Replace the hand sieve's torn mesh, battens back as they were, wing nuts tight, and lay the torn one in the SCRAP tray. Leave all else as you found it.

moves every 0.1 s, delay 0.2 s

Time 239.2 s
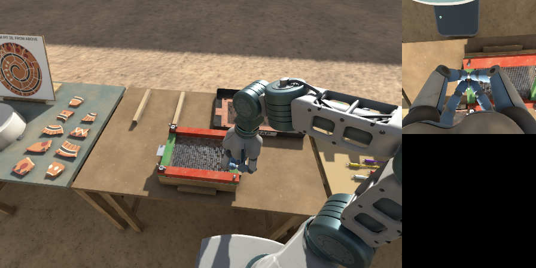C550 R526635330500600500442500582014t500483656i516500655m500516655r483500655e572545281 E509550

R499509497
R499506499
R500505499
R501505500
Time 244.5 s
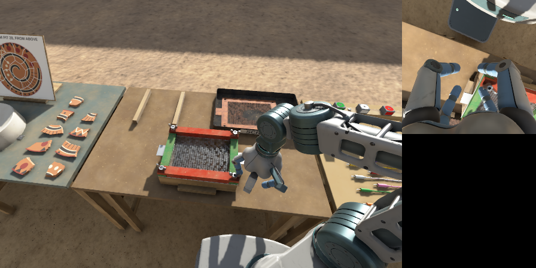C550 R539641322499600500414499552066t500461657i539500657m500545659r461500657e580545271 E509550

R472500503500495500500
R477500514499495500500
R491501522499496500500m500504501
R505501524500496500500m500505501
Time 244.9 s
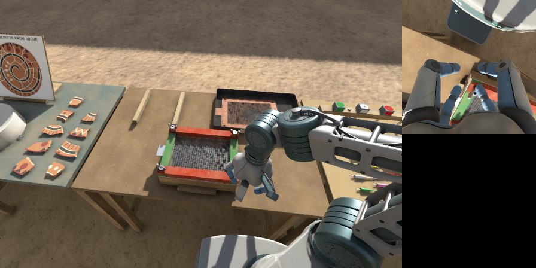C550 R531641318500600501412500547055t500461657i539500657m500535656r461500657e579545274 E509550

R519500520501496501500m500505501
R527500513501497501500m500505501
R528500500500497500500
R523500489500496499500
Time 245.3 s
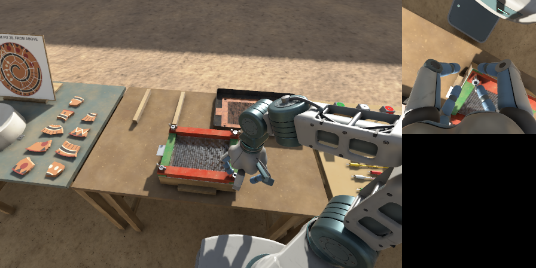C550 R531641327500600500409500541060t500461657i539500657m500539657r461500657e575545278 E509550

R510500481500496499500m500496499
R497501478500496500500m500494499
R483501481500496500500m500493499
R474500488500496500500m500495499
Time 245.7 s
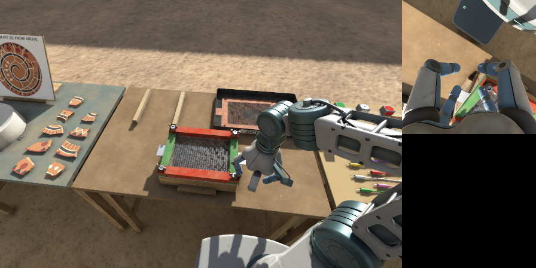C550 R540642324500600500407500536065t500461657i539500657m500545658r461500657e579545272 E509550

R472500500500495500500m500499500
R476501512499495500500m500503501
R489501521499496500500m500505501
R500500524500497500500m500505501
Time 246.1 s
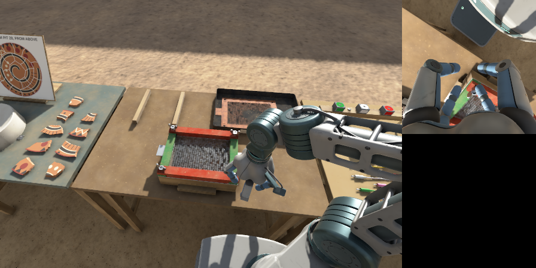C550 R532642320500600501405500531055t500461657i539500657m500534656r461500657e579545274 E509550

R496501516m500506501
R486502505
R486502499
Rm500500501
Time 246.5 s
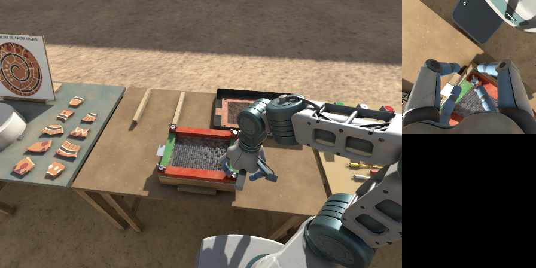C550 R528642328500600500404500526059t500461657i539500657m500539657r461500657e573545280 E509550

Rm500499500
R500500500500499500500t500505500i495500500m500495500r505500500
Rm500494499
Rm500494500
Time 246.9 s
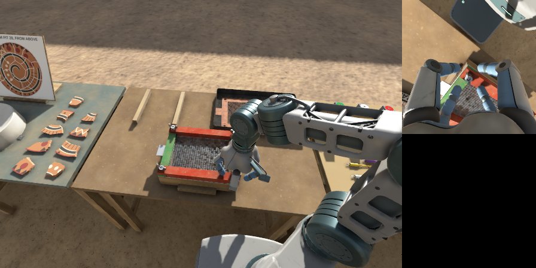C550 R525642327500600500404500526061t500461657i539500657m500541658r461500657e571545282 E509550

Rt500505500i495500500m500495500r505500500
Ri495500500m500495500r505500500
Rt500505500i495500500m500495500
Rt500505500i495500500m500495500r505500500
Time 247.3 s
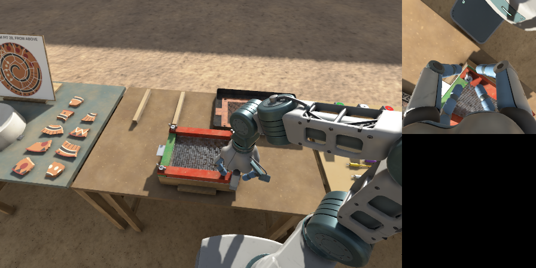C550 R525642327500600500403500525047t500467657i533500657m500534658r467500657e571545282 E509550

Rt500505500i495500500m500495500r505500500
Rt500505500i495500500m500495500r505500500
Rt500505500i495500500m500495500r505500500
Rt500505500i495500500m500495500r505500500
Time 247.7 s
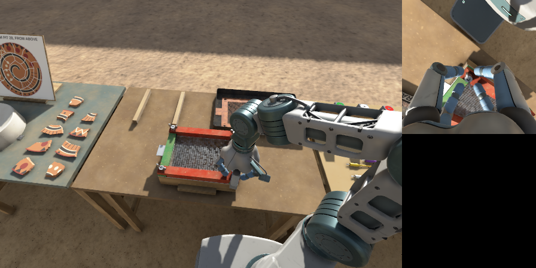C550 R525642327500600500403500525037t500473657i528500657m500529658r472500657e571545282 E509550

Rt500505500i495500500m500495500r505500500
Rt500505500i495500500m500495500r505500500
Rt500505500i495500500m500495500r505500500
Rt500499500i495500500m500495500r505500500
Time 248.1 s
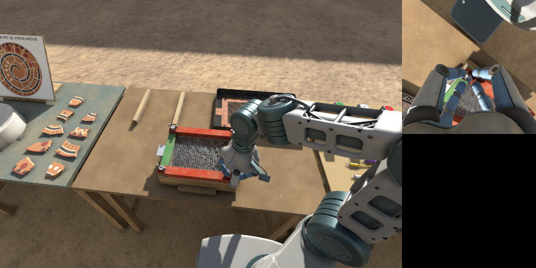C550 R525642327500600500403500525025t500479657i522500657m500523658r478500657e571545282 E509550

Rt500499500i495500500m500495500r505500500
Ri495500500m500495500r505500500
Ri497500500m500499500r500500499
Rt500504498i496500497m500496497r505500497
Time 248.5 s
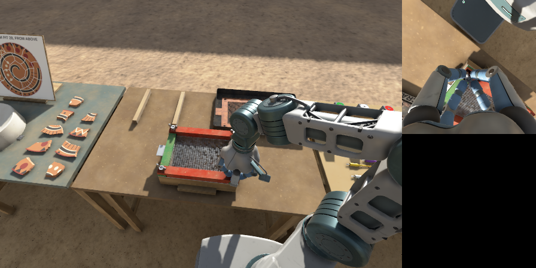C550 R525642327500600500403500525019t500480658i517500658m500517658r483500658e571545282 E509550

Rt500507497i491500495m500491495r510500495
R500500500500504500500i492500495
R500500500500522500500t500505498
R500499500500542500500
R500499500500552500500i492500496
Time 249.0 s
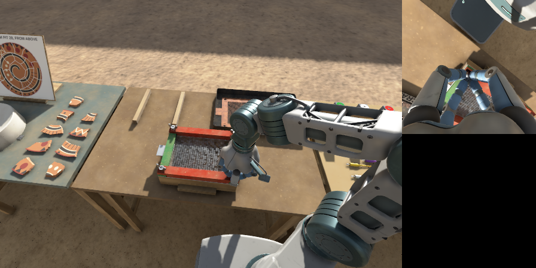C550 R525643327500600500404500527015t500482657i515500657m500516657r483500657e571545282 E509550

R500500499500553500500i490500495m500490495r511500494
R500500499500554500500t500506498i489500495m500489495r512500494
R500499499500554500500t500506497i489500494m500489494e499502496
R500499499500554500500r512500494
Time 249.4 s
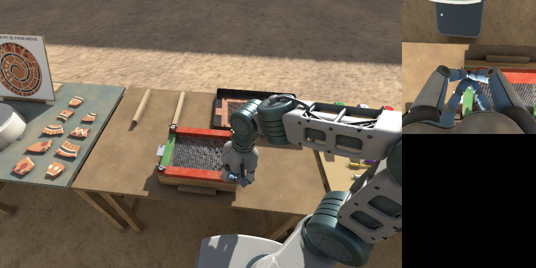C550 R525643327500600500443500582015t500482657i515500657m500516657r484500657e571545282 E509550

R500499499500553501500
R500500500500553501500i488500494m500488494
R500499499500554500500
R500499499500554500500
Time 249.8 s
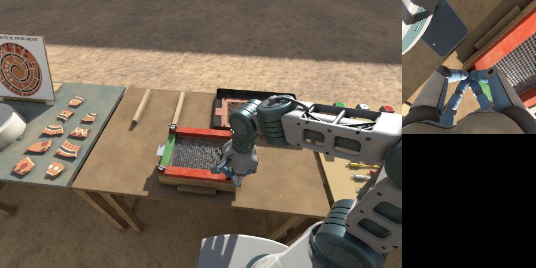C550 R525643327500600500518500598014t500483656i515500657m500516657r484500657e571546281 E509550

R500499499500554500500
R500499499500554501500
R499499499500550500500
R499499499500532500500
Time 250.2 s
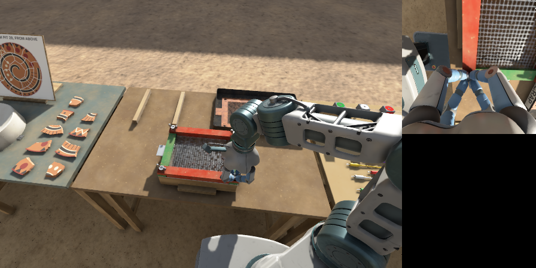C550 R525643327500600500582499557014t500483656i515500657m500516657r484500657e571546281 E509550

R499500499500513500500
hold
hold
R500499499t500504499i491501496m500491496r509501496
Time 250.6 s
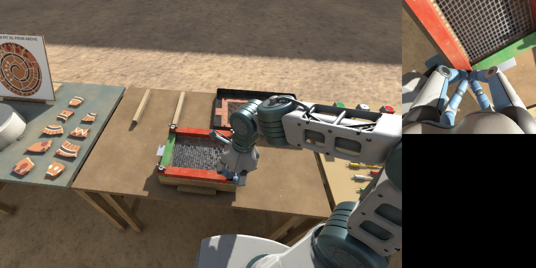C550 R525643327500600500599500513015t500483656i515500657m500516657r484500657e570546281 E509550

R500498499t500501500i497500499m500497499r503500499
Rt500499500i501500500m500501500r499500500
Rt500497500i503500500m500503500r497500500
Rt500495499i505500499m500505499r495500499
Rt500487500i513500500m500513499r486500500
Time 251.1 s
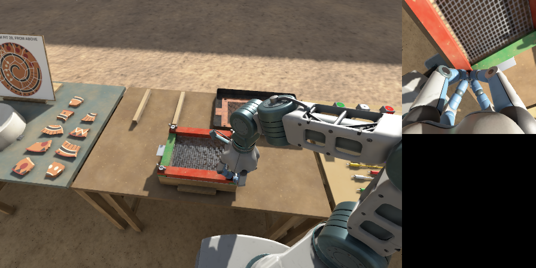C550 R525642327500600500599500513017t500482657i517500657m500518658r483500657e571546281 E509550

Rt500486500m500513499r489500500
Rt500492501m500512500
R500497500t500496500i507500500m500508500r493500500
R502483500t500487500i517500500m500515500r483500500
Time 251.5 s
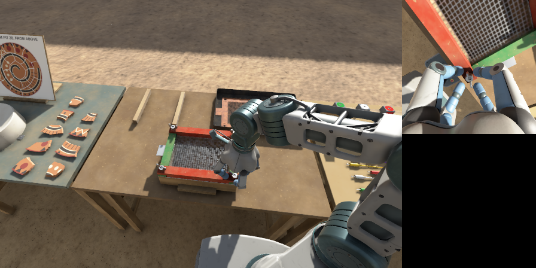C550 R525642327500600500599500512042t500468657i527500657m500530657r472500657e571546281 E509550

R506466500t500475500i528500500m500524500r472500500
R519456498t500466500i536500500m500533500r464500500
R533455496t500463500i539500500m500538500r461500500
R545457494t500463500i540500500m500540500r460500500
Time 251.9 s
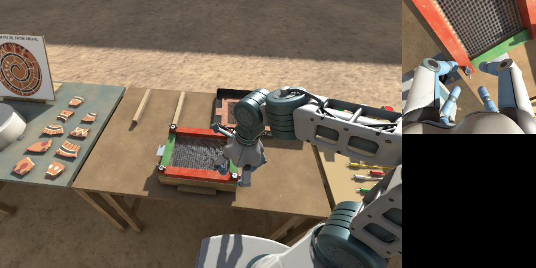C550 R527632327500600500599500512079t500450657i548500658m500548658r452500658e574545278 E509550

R550461493t500476500
R550465493t500486500
R548467493t500496500
R539473495
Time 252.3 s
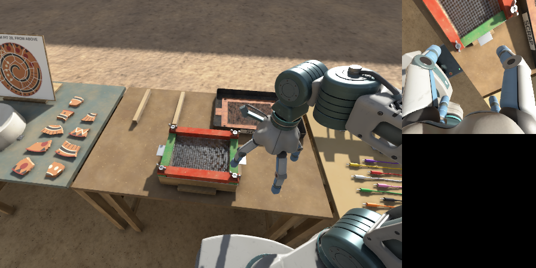C550 R546615325499600501599500512161t500409658i590500658m500591658r409500658e583545265 E509550

R529480496
R516489499
hold
hold
